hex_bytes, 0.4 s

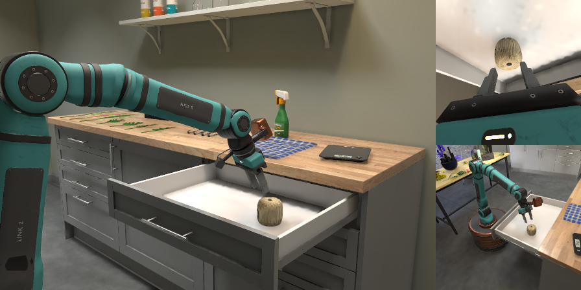R 128 374 1151, 38 91 18, -44 1 90, 50. Camera 501, 0 21 98, 100 1 0

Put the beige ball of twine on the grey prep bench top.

8257FD9DD7DE7F67F1007
